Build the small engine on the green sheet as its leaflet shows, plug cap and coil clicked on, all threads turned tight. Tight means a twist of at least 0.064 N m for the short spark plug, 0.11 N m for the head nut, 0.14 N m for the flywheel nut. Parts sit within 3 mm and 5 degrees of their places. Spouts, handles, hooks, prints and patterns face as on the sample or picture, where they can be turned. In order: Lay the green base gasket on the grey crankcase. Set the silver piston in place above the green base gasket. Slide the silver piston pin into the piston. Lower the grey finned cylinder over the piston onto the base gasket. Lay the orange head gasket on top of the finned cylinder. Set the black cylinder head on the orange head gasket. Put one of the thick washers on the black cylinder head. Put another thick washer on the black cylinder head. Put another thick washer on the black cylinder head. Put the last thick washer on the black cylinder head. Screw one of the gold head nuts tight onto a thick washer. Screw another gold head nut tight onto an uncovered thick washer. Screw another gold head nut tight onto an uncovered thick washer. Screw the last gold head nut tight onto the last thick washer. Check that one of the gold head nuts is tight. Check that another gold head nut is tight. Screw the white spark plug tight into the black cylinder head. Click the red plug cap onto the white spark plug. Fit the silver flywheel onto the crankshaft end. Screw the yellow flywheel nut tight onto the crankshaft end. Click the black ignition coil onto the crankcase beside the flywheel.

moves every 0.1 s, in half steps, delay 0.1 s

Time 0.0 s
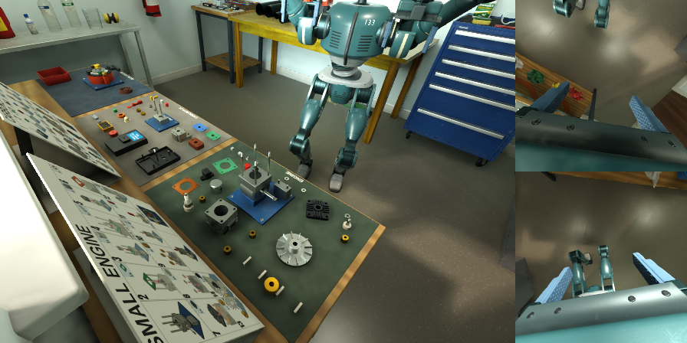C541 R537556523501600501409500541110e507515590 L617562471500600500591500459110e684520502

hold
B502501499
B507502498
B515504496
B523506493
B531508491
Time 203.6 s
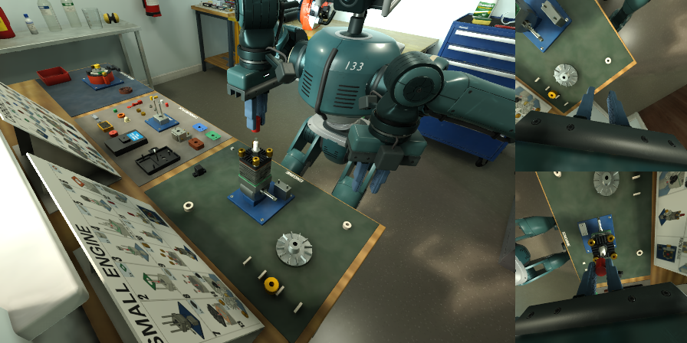C541 R499577371500600502432502426017e487512444 L555591340501600501600499491024e627555334

R498514496
R500506500
hold
hold
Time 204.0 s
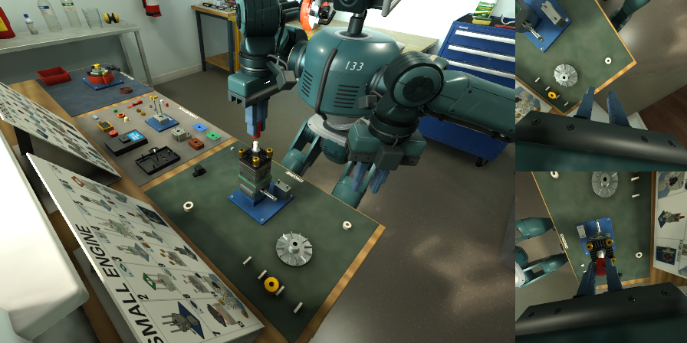C541 R499578371500600501432501426017e487512443 L555591340501600501600499491024e627555334

R500504500500502500500
R500510500
R500514500
R497514499
R497512499
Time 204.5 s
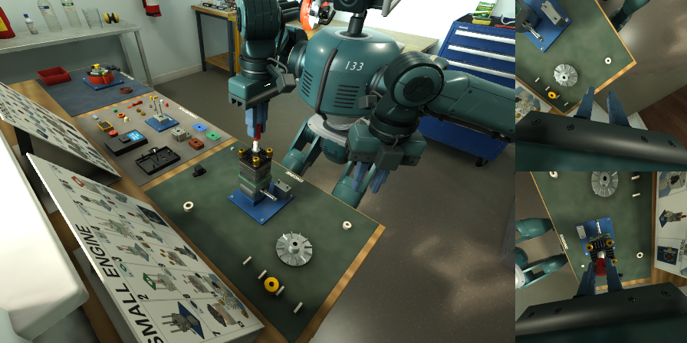C541 R499580371500600501432501427017e487513443 L555591340501600501600499491024e627555334

R500512500
R500512500
R500514500
R500512500
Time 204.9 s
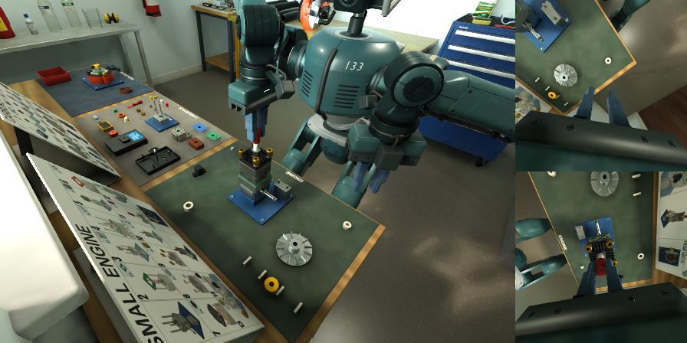C541 R499583371500600501432501427017e487513443 L555591340501600501600499491024e627555334

R500510500
R500506500
hold
hold
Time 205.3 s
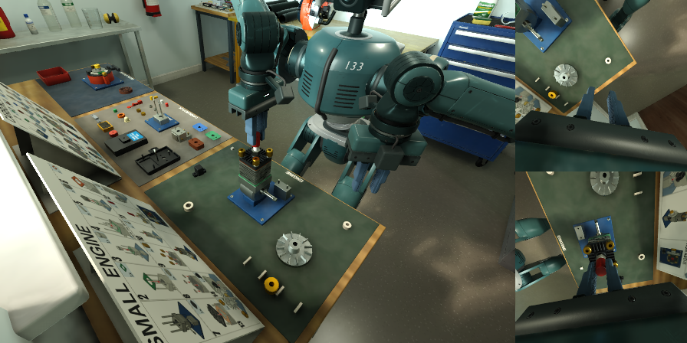C541 R499585371500600501432501427017e486514442 L555591340501600501600499491024e627555334

hold
R500506500
R500514500
R500518500
R500524500
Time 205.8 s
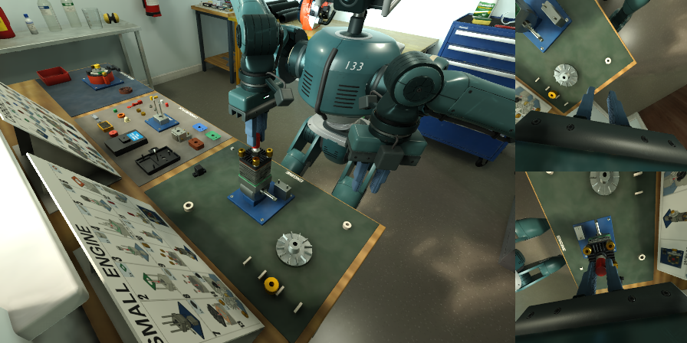C541 R499586371500600501432501427017e486514442 L555591341501600501600499491024e627555334

R500530500
R500534500
R500534500 L499502498500500500500
hold
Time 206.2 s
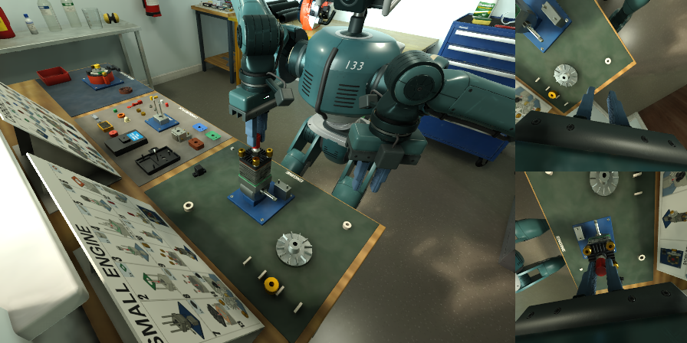C541 R499586371500600500432500427017e486514442 L555591341501600500600499491024e627555334

R500526500
R500520500
R500512500
R500506500
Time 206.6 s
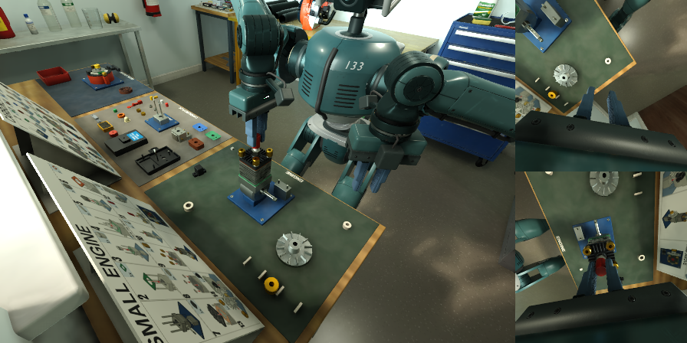C541 R499586371500600500432500427017e486514442 L555592341501600500600499491024e627555334

R500504500
hold
hold
R500502500
R500500500
hold
R500498500
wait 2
R500498500500502500513
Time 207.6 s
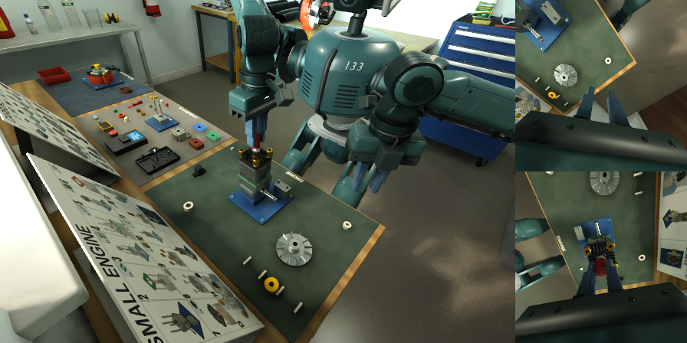C541 R499586371500600501432500427017e486514442 L555591341501600500600499491024e627555334

hold
hold
hold
hold
hold
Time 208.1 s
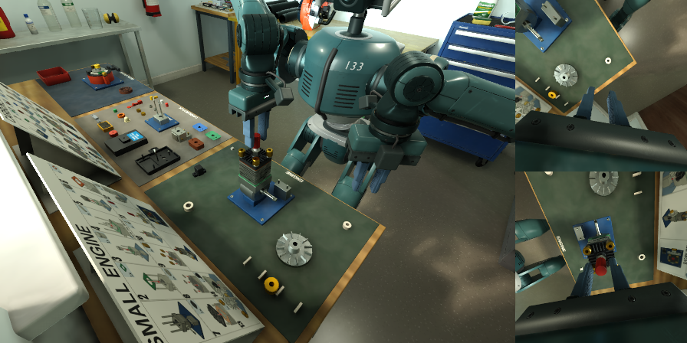C541 R499586371500600501431501427030e486514442 L555591341501600501600499491024e627555334

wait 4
R500484500 L487508496499494503514
R499466503500498500500 L471518492500482509500
R496450506 L456528489503458519500
R488448517500494500500 L448534486505432531500
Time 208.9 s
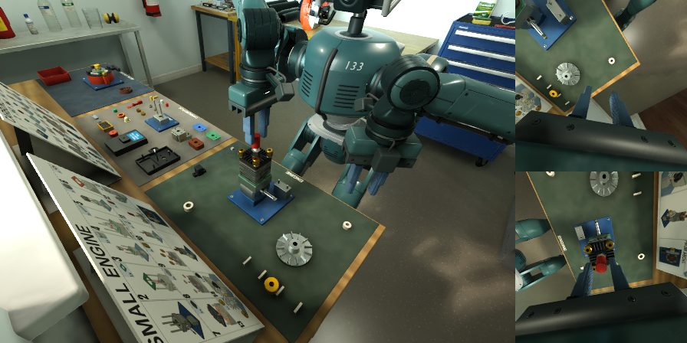C541 R499581371500600501432501427030e487512444 L551594340497600500600503500038e626556333

R472464541500480500500 L442536482510416538500
R456484567500464500500 L440538483517410543500e527524504
R442506590500450500500 L438538484523410545500e530524505
R436522600500440500500 L444538486529414544500e525528505
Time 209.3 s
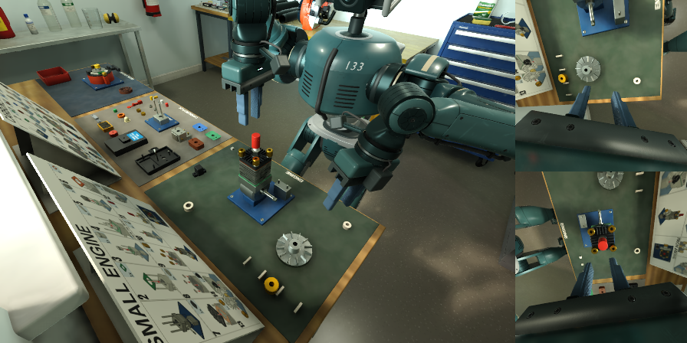C541 R494575379500600501442500418030e482511452 L541601337474596499584523550038e629560333

R433534603502434499500e430522601 L448540486535420543500e522532504
R433540601502432499500e424544599 L451540487539426541500e522532504
R434542600500434500500e423564600 L459538489540434538500e521530505
R435544598500436500500 L464536491539442536500e516526505
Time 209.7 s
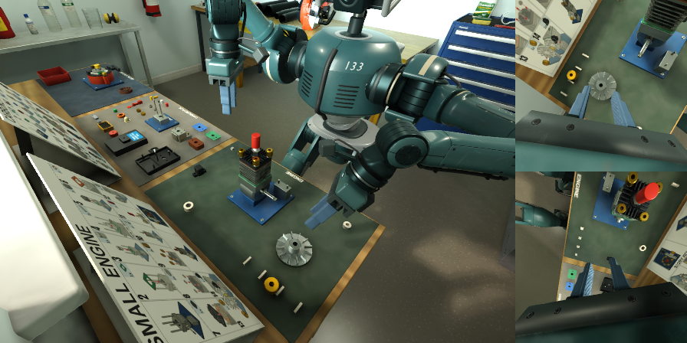C541 R479582403501600500490500400030e462519478 L528610333444583497527522594038e634567334

R441542591502446499500 L474534493533454530500e513524504
R452536574502460499500 L482534496527468522500
R465526551501478502500e477546552 L487532497518482513500
R478516531501490502500e480538532 L495528498508492507500
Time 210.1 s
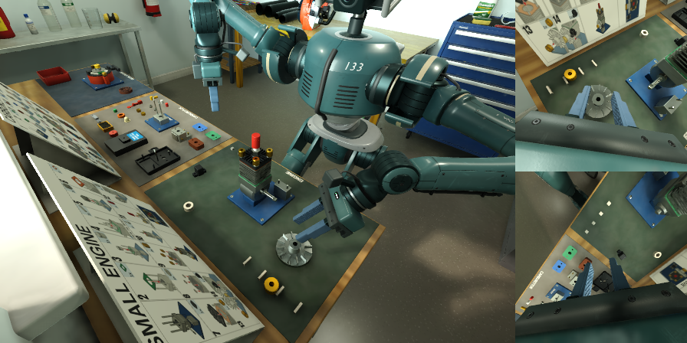C541 R468591420502600500525500403030e455531495 L523617332431572496495502600038e636572335

R490508516e489522514 L499518498
Re496508504 L500508500
L500500500
hold
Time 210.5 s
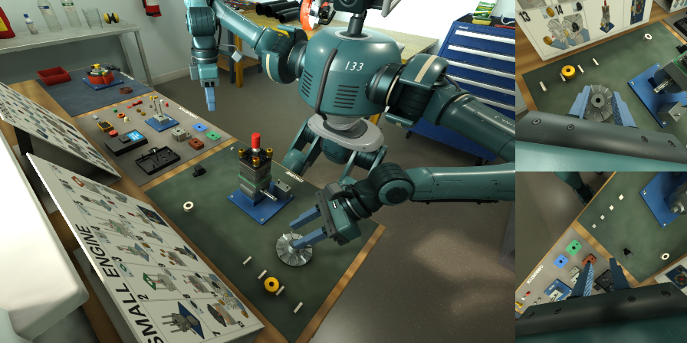C541 R467592423501600501528500404030e453534496 L523620332429571496494500600038e636572335

L500502500
L500512500500498500500
L500524500
L500532500
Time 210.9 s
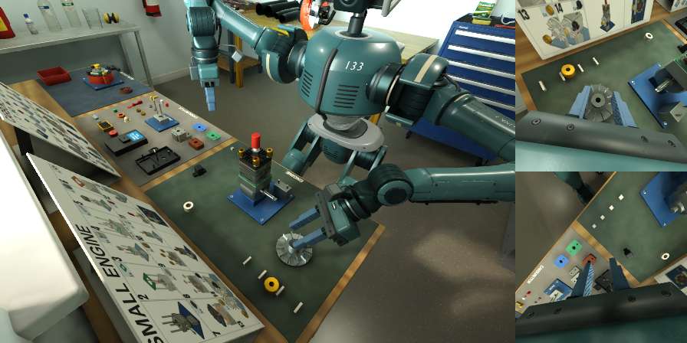C541 R467592423501600501527501404030e453534496 L523623332429571495493500600038e636573335

L501534497501500497500
L499528498
L500520500
hold
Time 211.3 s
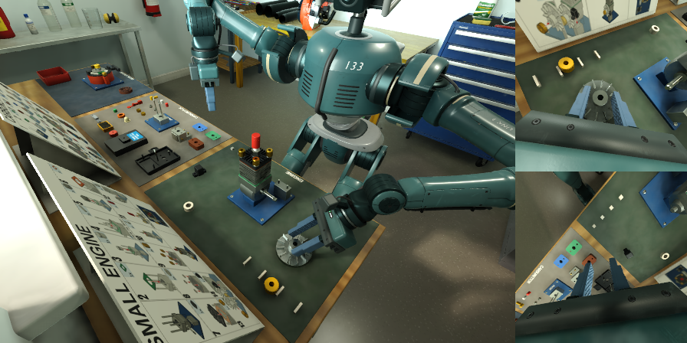C541 R467592423501600501527501404030e453534496 L523628332430571495493499600038e635575335

hold
L500500500
hold
L500500500500500500481
hold
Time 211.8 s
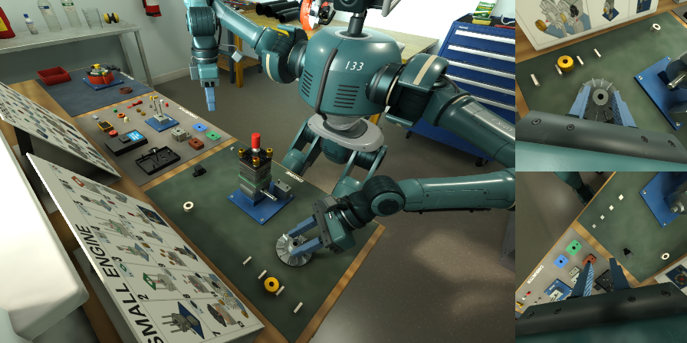C541 R467592423501600501527501404030e453534496 L523629332430571495493500600032e635575335

hold
hold
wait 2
L500486500500500500490
L500472500503498501500
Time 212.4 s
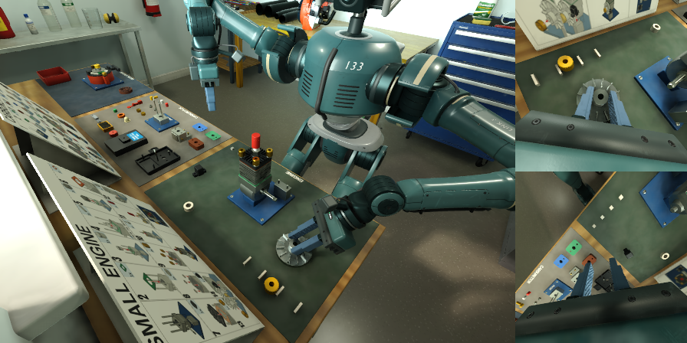C541 R467592423501600501527501404030e453534496 L523628332430572495493499600027e635575335

L500466500512492501500
L501472502522484500500
L502480504534476496500
L501482506543470496500
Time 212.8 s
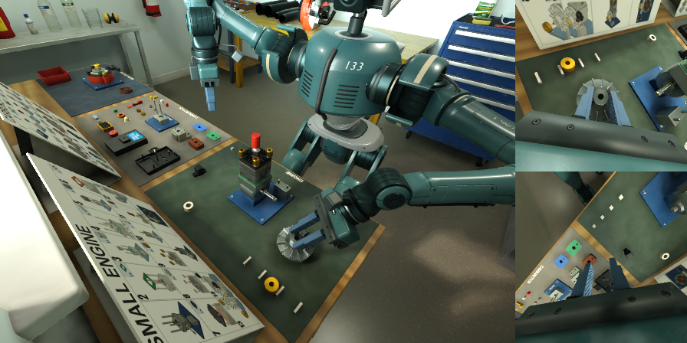C541 R467592423501600501527501404030e453534496 L523623332431572498485489598027e635574335

L501484511549466495500
L504486512553462493500
L505486513556458492500
L505488518560456490500
